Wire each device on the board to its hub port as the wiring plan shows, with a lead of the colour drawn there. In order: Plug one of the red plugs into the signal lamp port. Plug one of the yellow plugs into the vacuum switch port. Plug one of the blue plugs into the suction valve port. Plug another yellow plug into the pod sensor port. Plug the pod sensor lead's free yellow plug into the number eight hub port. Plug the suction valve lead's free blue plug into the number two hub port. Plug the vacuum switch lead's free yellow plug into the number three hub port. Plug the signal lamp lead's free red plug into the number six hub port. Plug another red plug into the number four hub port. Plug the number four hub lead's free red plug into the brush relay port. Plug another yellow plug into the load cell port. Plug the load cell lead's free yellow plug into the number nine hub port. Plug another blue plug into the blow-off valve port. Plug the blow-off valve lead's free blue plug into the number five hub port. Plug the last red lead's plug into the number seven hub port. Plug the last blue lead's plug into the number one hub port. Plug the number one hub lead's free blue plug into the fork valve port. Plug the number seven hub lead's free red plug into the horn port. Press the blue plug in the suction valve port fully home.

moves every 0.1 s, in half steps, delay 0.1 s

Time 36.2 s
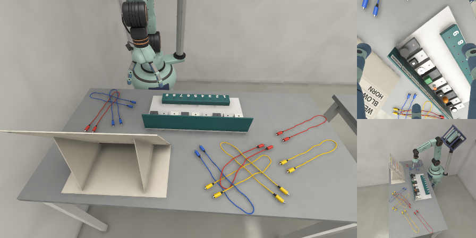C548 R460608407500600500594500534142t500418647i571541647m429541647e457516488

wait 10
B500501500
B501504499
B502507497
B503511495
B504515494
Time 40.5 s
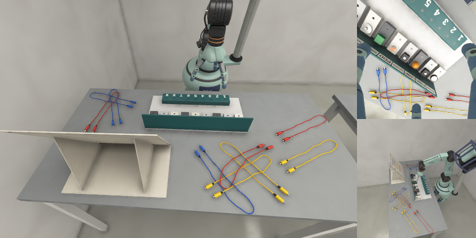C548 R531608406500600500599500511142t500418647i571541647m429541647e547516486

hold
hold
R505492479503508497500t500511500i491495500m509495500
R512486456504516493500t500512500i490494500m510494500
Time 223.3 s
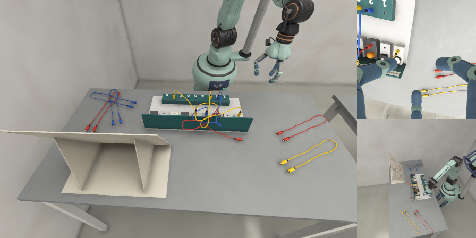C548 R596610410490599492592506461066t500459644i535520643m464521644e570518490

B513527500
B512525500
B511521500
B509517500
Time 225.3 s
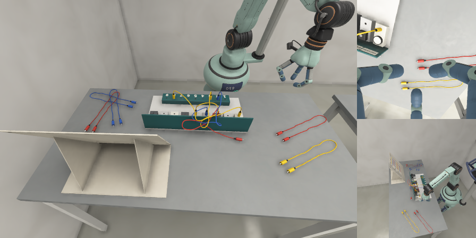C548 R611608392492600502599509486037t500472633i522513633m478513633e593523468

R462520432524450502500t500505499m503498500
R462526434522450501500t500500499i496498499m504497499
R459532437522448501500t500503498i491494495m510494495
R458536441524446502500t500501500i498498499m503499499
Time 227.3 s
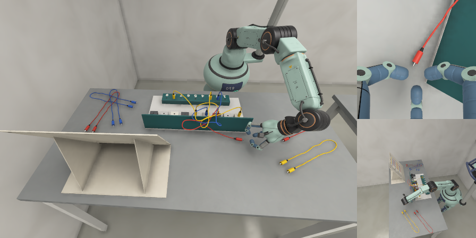C548 R576656359453582533517471594027t500478632i518511633m482511632e595575419

R498502501500498500500
R485512511500492500500
R472522522500486500500
R467528529500484498500
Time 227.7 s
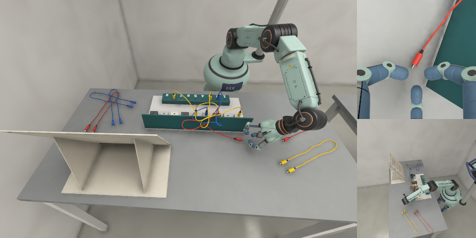C548 R574658361452582531513471595027t500478632i518511633m482511632e595573419

R469528528500484498500
R475532521
R481536510500496500500
R489532502
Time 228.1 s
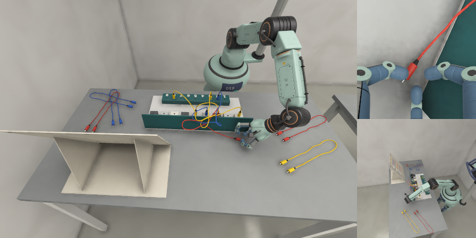C548 R567666366450582527504471596027t500478632i518511633m482511632e592568421

R496524501
R498516500
R500512500
R500512502
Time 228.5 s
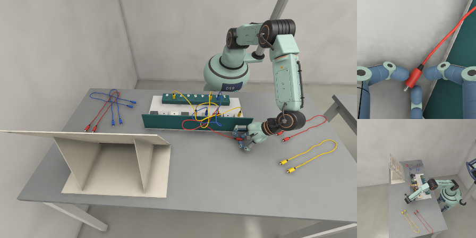C548 R566669366449582526504472596026t500480631i518511633m482511632e592569421

Rm499500501
Rt500499502
hold
Rt500504502i496497500m503497501
hold
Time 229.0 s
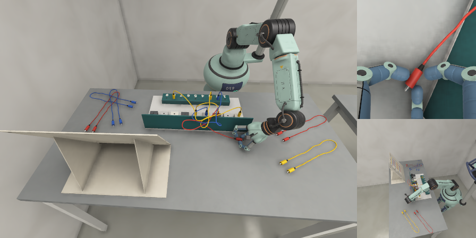C548 R567669365450583526504473596025t500480632i518511633m483511632e592569421

Rt500505500i495497500m503496500
Rt500504500i495497500m504496500
Rt500504500i498499500m504496500
Rt500500499i498499498m501498499
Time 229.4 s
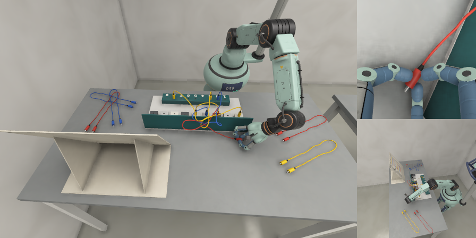C548 R567669365450583526504472596015t500485633i514508634m487509633e592569421

Rt500502498i494496495m503497497
Rt500504496i490494492m506495494
Rt500505497
Rm505495496
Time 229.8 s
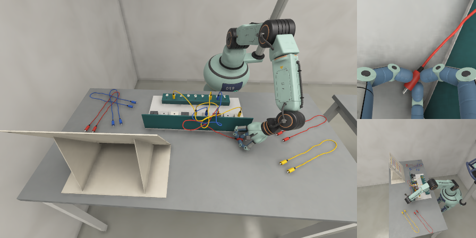C548 R566669366450582526504472596013t500485631i512507632m489509631e592569421

Ri493495495
hold
hold
R500502502
R500494502
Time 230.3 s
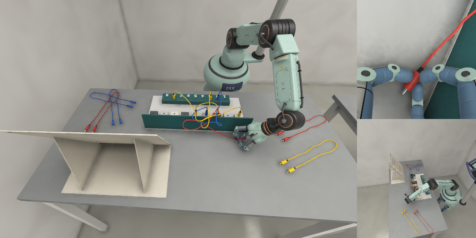C548 R566669366450582526504472596013t500485631i512507632m489509631e592569421

R500484502
R500476500t500505497i496496497m503495497
R500470500t500504498i498497498m502496498
R500472500
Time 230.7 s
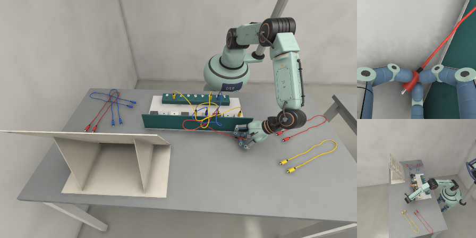C548 R566666366450582527504471596012t500485632i511507631m489508631e592568421

R500482500
hold
hold
hold
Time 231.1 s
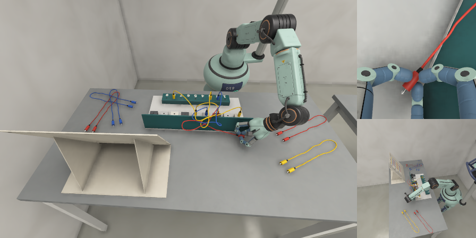C548 R566662366450582527504471596012t500485632i511506631m489508631e592566422

R508496483
R518494467t500504497m501495498
R534494459500500502500
R547496457
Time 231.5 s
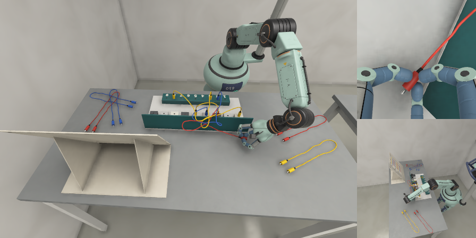C548 R570661360449582527504471596012t500485632i511506631m488508631e594571420

R563500457500498500500
R569508460t500505497m504495497
R567518468i499498500m503496498
R555526476i498498499m504495496
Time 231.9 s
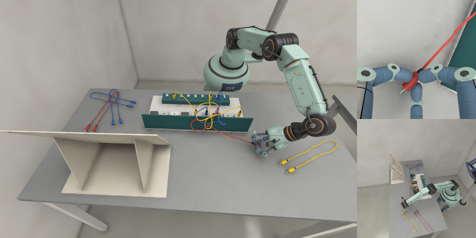C548 R583662352449582527504471596012t500485632i511505631m487507632e599581417

R539532484t500506496i497497498m505494496
R520532492t500505496i498498498m504495496
R509520498t500505497i499499499m503495497
hold
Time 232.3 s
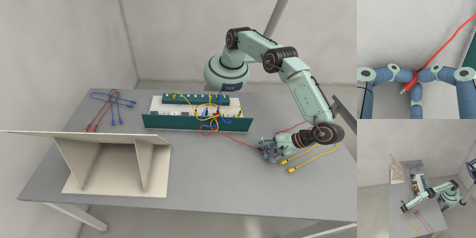C548 R590668349449582527504471596012t500485632i511505631m487507632e604595415

R500500500
hold
Rt500504498i499500500m502496498
R499502498498498500500t500501499i499500500m501499499
Rt500499500i501500500m499501500
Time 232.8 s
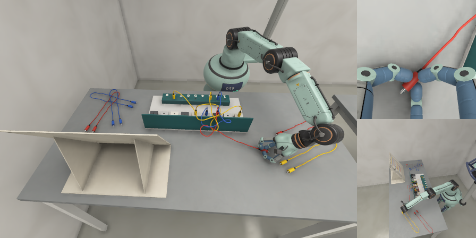C548 R590668349449582526503471596012t500485632i511505631m487507632e604595415

Rt500496500i503501500m497502500
Rt500494500i505503500m495502500
R500496500t500490500i510507500m492504500
R500490500t500493501i509506501m493504501
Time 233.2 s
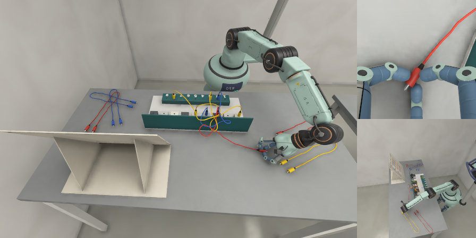C548 R590668349449582525503472596021t500480632i515507631m484509632e603594415

R500478500
R500468500i503502501
R500450500
R500442500
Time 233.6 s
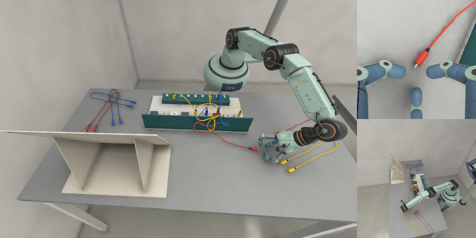C548 R590663349449582525503472596035t500474633i522512632m478513633e603591415

R500462502i500501500
hold
R500498500
hold
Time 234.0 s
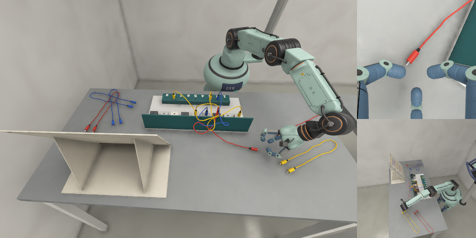C548 R590656349449582525503472596035t500474633i522513632m478513633e603586416

R500498500500502500500t500505500i496498500m504498500
R498492500497512497500t500505498i494496497m506496497
R494484499493524494500t500503500i497498500m503498500
R490478500490536491500t500505497i493496496m507496496
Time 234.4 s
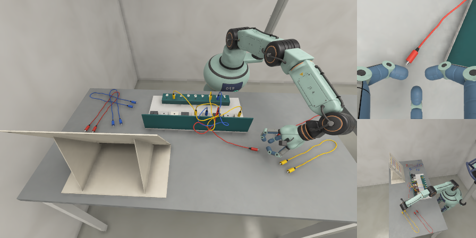C548 R589654349453584528511474596026t500478632i518510631m482510631e602587416

R485478501486546489500t500500501i501501502m499500502
R484480500485556486500t500503499i495497498m505497498
R482484500487560487500t500498501i503502502m497502502
R480486499488562489500
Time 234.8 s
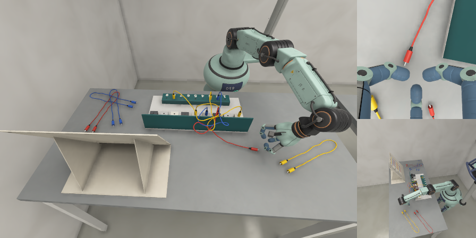C548 R587650349470590532540481590020t500481632i515509631m485508631e596587415

R479488501490564490500t500498501
R479490501492562490500
R479490501494564490500
R479492501496564491500
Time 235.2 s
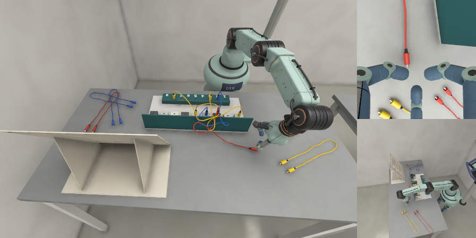C548 R583648350496594535579482558026t500479632i518511632m482511632e585586414

R479494501498564491500
R481496502498564491500
R481496502500566492500
R481496504502564492500
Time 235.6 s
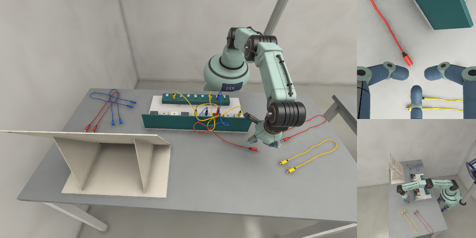C548 R580647350515594531595478520027t500479632i518511632m482511632e579582416

R481498504504564491500
R481498504506564491500
R481500502506562491500
R481502502508564492500
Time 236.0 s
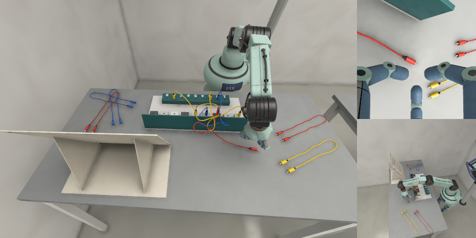C548 R576646350536591521590472468027t500479632i518511632m482511632e570573420

R483504504509564490500
R485506505509562488500
R485508505511562488500
R487512505513562489500
